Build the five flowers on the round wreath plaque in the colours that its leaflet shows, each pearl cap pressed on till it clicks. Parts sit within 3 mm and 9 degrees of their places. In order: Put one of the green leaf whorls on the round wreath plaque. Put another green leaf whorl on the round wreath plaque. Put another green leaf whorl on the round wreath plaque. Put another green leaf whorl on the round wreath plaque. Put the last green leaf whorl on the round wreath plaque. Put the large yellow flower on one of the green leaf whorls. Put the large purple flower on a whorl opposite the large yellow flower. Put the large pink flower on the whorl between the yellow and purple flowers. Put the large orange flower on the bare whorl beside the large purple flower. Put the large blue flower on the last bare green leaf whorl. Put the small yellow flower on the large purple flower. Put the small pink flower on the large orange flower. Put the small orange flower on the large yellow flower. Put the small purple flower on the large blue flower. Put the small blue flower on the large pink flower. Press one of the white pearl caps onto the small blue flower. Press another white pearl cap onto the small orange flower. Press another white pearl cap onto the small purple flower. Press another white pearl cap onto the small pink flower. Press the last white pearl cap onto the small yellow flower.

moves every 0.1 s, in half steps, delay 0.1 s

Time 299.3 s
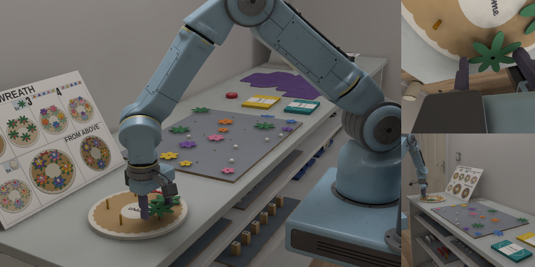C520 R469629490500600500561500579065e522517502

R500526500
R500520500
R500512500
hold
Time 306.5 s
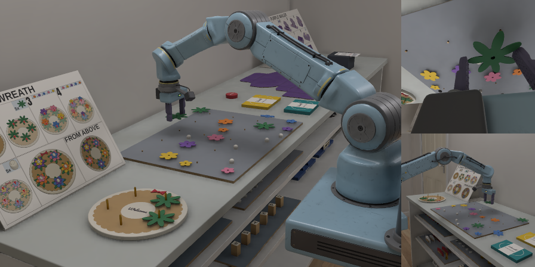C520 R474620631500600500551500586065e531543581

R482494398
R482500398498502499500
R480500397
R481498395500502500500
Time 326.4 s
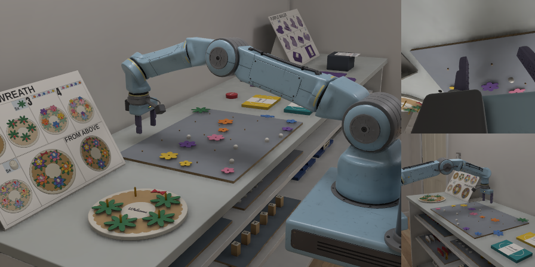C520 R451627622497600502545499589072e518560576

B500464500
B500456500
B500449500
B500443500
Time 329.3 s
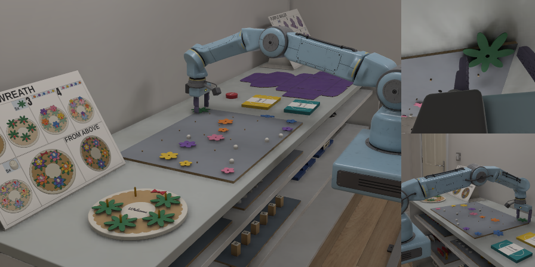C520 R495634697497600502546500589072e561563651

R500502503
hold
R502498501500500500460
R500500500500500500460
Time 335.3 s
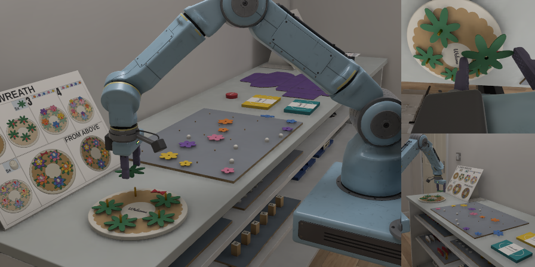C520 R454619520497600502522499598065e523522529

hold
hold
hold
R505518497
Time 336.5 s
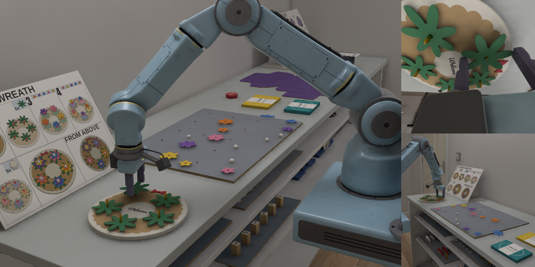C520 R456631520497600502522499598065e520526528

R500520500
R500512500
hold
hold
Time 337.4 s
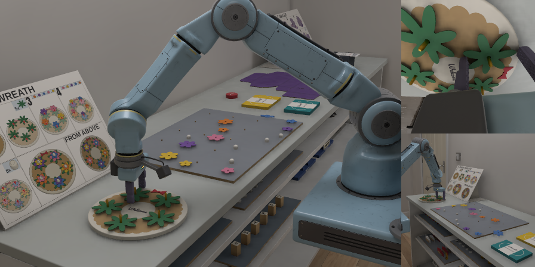C520 R456634519497600502522499598072e518529528

hold
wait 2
R500484500
R502468504500502500488
R505450525500504500500
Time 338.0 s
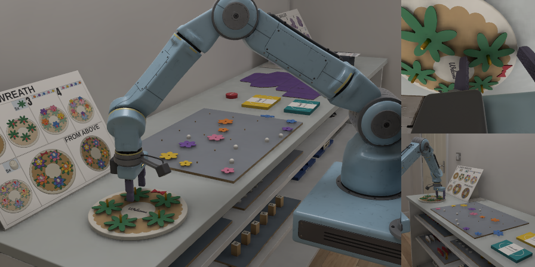C520 R456632519497600502522499598072e518528528

R511446550498506499500
R517458578498510499500
R521480594498514499500
R524494604498518499500
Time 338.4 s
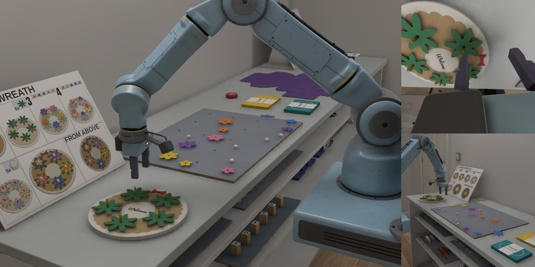C520 R459622532497600501528499596060e524521534

R524498604498518499500
R522500603500520497500
R521500604500520497500
R523502606498520499500
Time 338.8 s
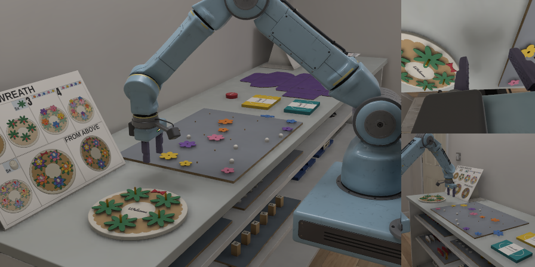C520 R464622554499600501542500591060e527520545

R524504604500520500500
R523508601501518498500
R520514593500514497500
R515520574498510499500
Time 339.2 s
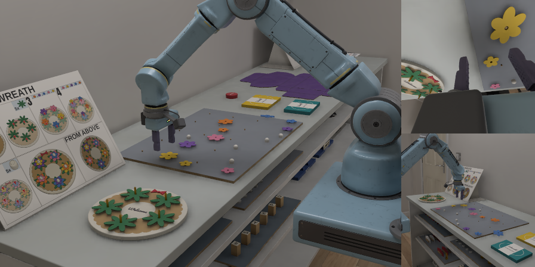C520 R469623576500600501554500584060e530521556

R510522544500506500500
R505514519
R501506506500502500500
R500500500
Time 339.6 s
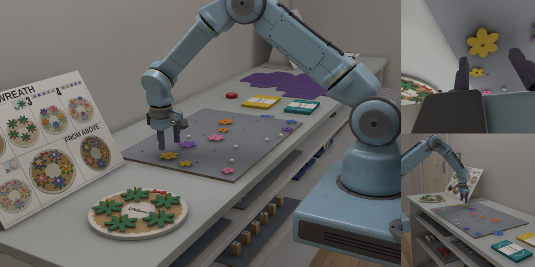C520 R471627585500600500557500582060e530524562

hold
R500502500
R497514500
R494530501500502500500
R496534499
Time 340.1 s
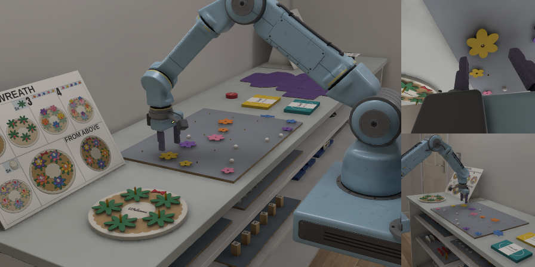C520 R471628585500600500557500582060e530525562

R498528499
R500518500
R502514501
R503508503
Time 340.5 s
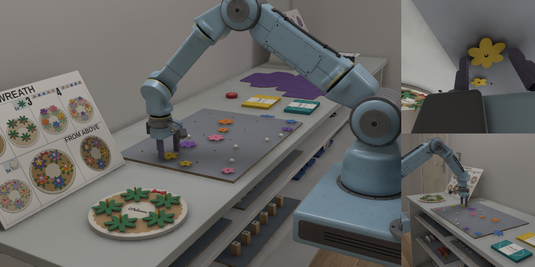C520 R470634585500600500558500581060e527529563

R502502504
hold
hold
R500500500500500500460
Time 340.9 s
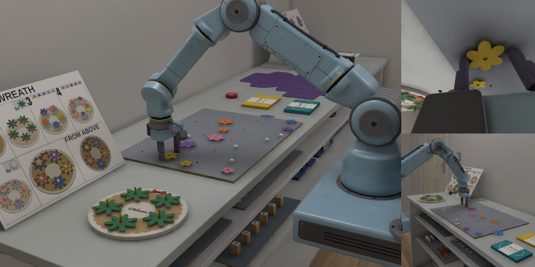C520 R471635585500600500558500581060e527529564

R502500501500500500460
R502500501500500500460
R500500500500500500460
R498500499500500500490
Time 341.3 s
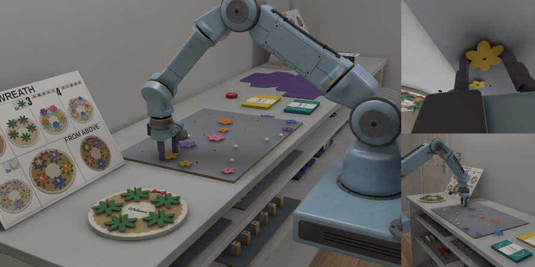C520 R471635586500600500558500581050e527529564

R500500500500500500490
R500500500500500500490
hold
hold
hold
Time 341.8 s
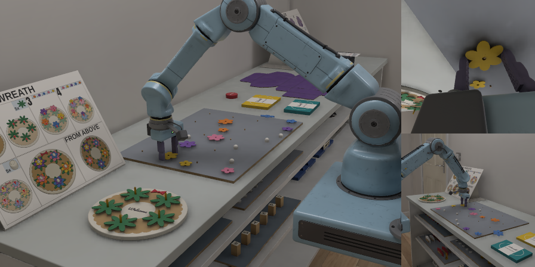C520 R471635585500600500558500581049e527529564

hold
R500484500
R501464496
R501442480
R500432456500498500500
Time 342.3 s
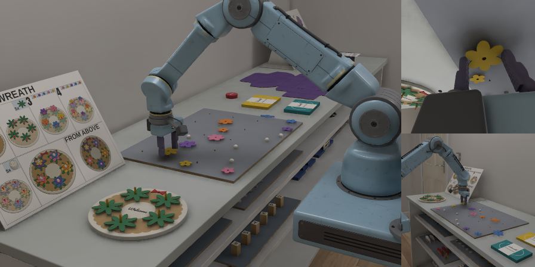C520 R471630585500600500558500581049e528527563

R499446428500494500500
R501470403501494498500
R500490392501494498500
R500496389500494500500
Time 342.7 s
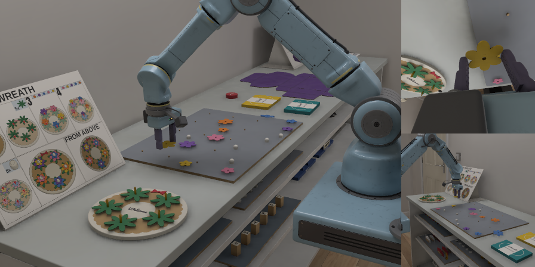C520 R471620568500600501555499583049e532518553

R500500392500492500500e498488452
R500500389500492500500
R500502392500492500500
R498500391500492500500
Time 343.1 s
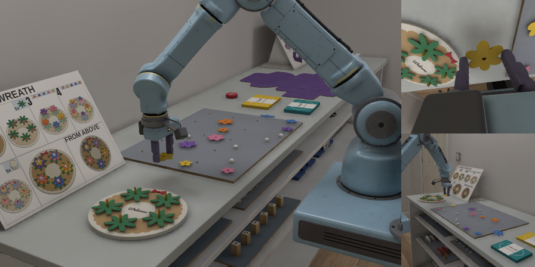C520 R471620544500600501551499586049e531515541

R500500389498492499500
R501500390500492500500
R500500392500494500500
R500500392500494500500
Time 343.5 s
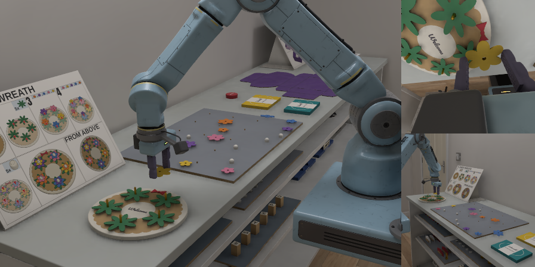C520 R471620520500600501546499589049e530514529

R500500392500494500500
R500500395500494500500
R501500416
R500502443500498500500
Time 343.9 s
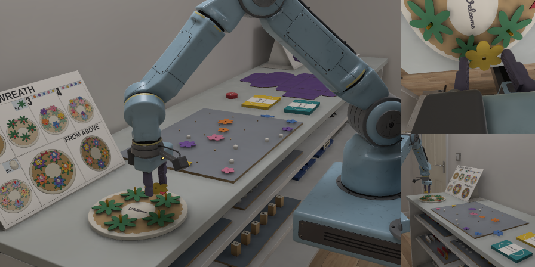C520 R470620497500600501542499591049e529515516

R500502472
R499500492
hold
hold
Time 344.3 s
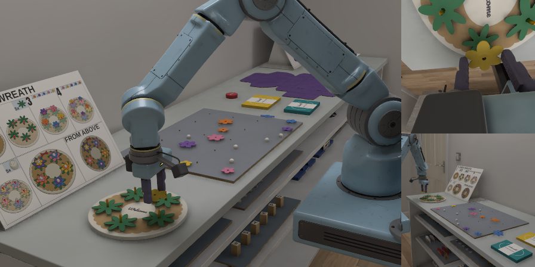C520 R470620492500600501541499591049e529516512

R507518498
R512534494
R509536495498500499500
R506528499
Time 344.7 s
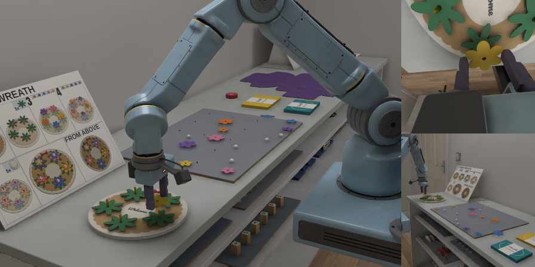C520 R472625491500600501541499591049e528518511

R502526501
R500524500
R500524500
R500522500
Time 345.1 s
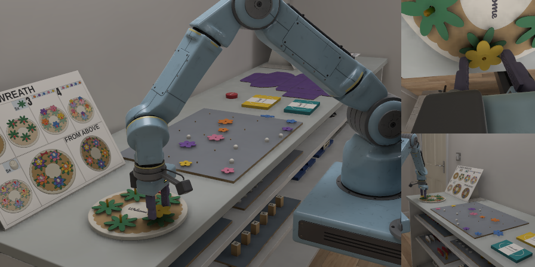C520 R472630491501600500541499591049e526520511

hold
R500502500
hold
hold
R498500499500500500510
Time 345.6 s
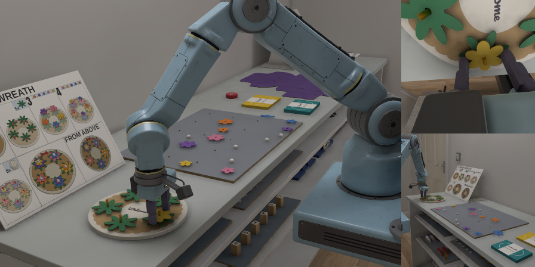C520 R472633491500600500541499591049e524522510

R498500496500500500509
hold
hold
hold
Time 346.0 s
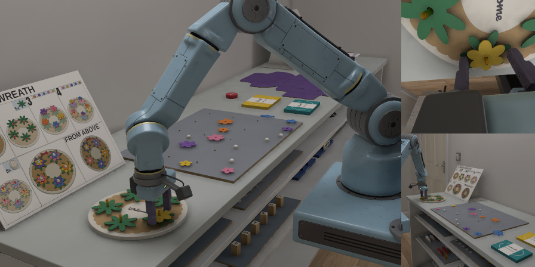C520 R472633491501600500541499591058e524522510

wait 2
R499484502
R501468506
R503454531
R506452559500498500500
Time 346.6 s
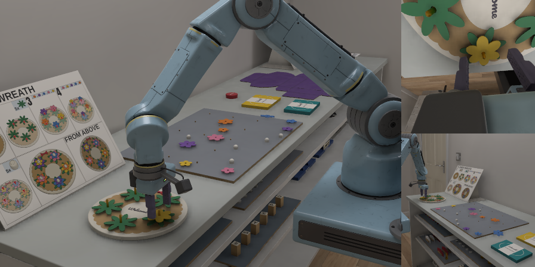C520 R472628492500600500541499591058e526520510

R508464586
R512486600
R513496608500498500500
R513498608
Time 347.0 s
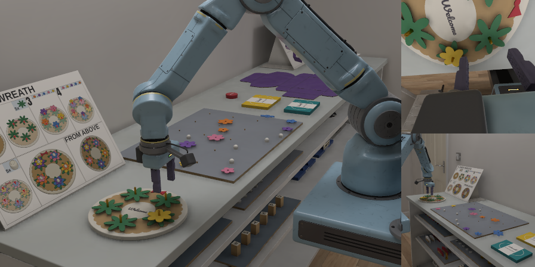C520 R474622511500600500541499591058e530514521

R513500605500498500500
R511502607
R511500607500498500500
R511498607500496500500
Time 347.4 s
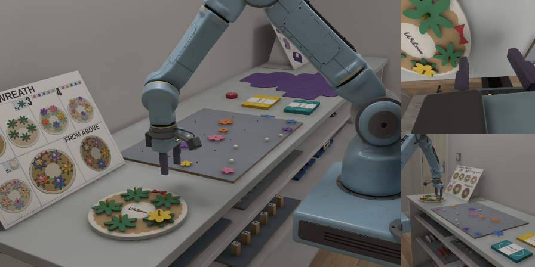C520 R477622534500600500539500592058e533512534

R511500607
R511500607500498500500
R511500607
R513500608502498501500
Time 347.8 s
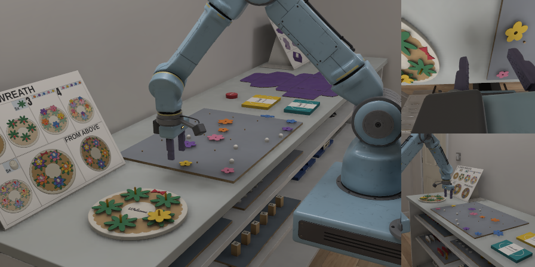C520 R480622557500600500537500593058e536512547

R513500608
R511500607500498500500
R511502607500496500500
R513504605e515522564
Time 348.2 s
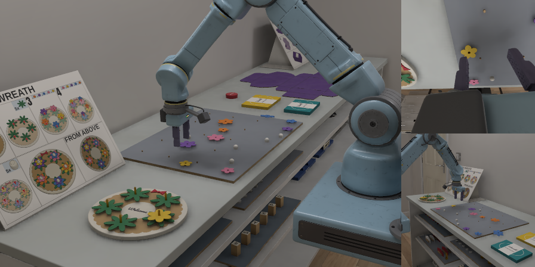C520 R483622581500600500535500594058e539515560

R513508605
R512514600500500500500
R508520573500498500500
R505522545
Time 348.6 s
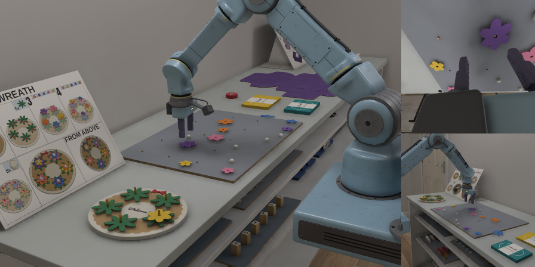C520 R485624603500600500534500594058e541520573

R502514523
hold
R500500500
hold
R500504500
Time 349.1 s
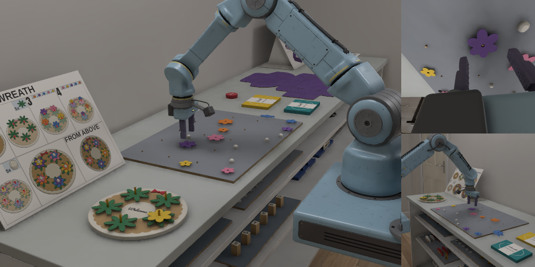C520 R486627607500600500534500594058e541523577

R498516499
R498530499500502500500
R498534499
R500528500
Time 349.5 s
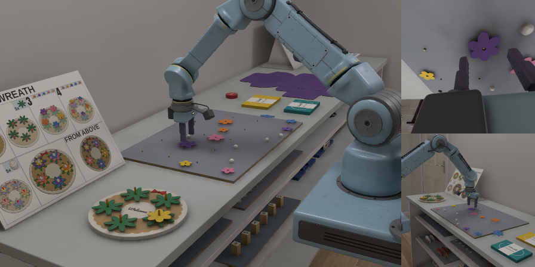C520 R486630607500600500534500594058e540525578

R500520500
R500514500
R500508503
R502502504
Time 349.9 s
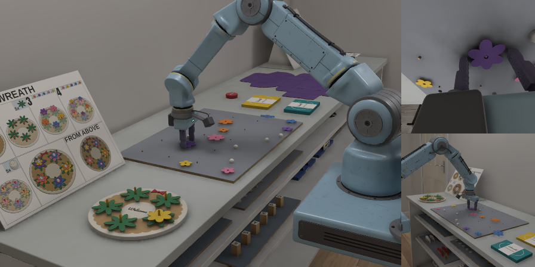C520 R486635607500600500534500594058e538528579

hold
hold
R500500500500500500460
R500500500500500500460
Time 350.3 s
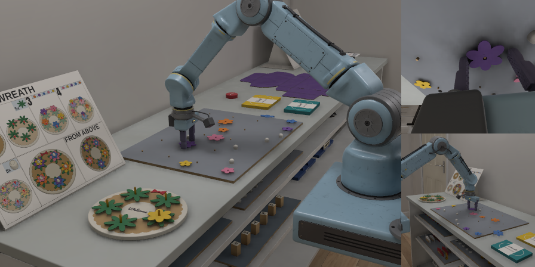C520 R486635607500600500534500594058e538528579

R500500500500500500460
R500500500500500500490
R500500500500500500490
R500500500500500500490
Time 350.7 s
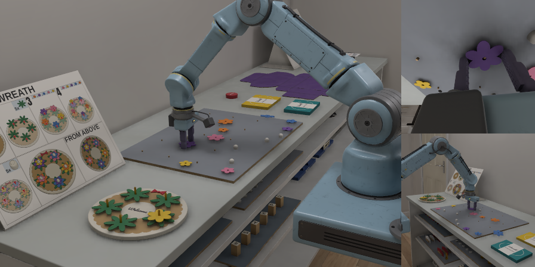C520 R486635607500600500534500594050e538528579

hold
hold
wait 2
R500484500
R498466496
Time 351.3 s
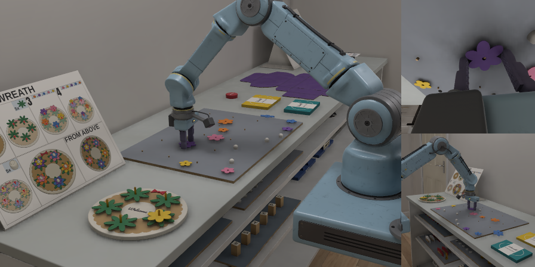C520 R486635607500600500534500594049e538528579

R494444482
R486432463500502500500
R475444436
R467468414
